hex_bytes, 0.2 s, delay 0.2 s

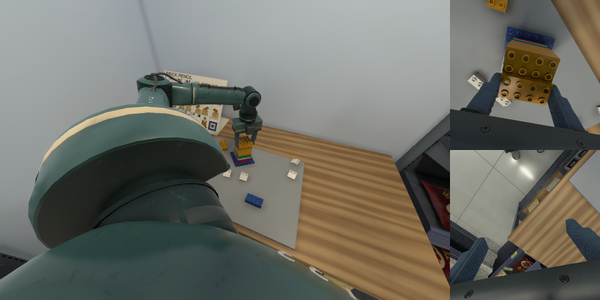R 326 185 -14, 0 100 0, -50 0 87, 110. L 87 452 524, 0 100 0, 97 0 25, 63. Base. Head 60 43. Camera 572, 0 69 73, 100 0 0

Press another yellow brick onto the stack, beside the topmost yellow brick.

8008008008008008000007FC7FF858800800800840800800800800800
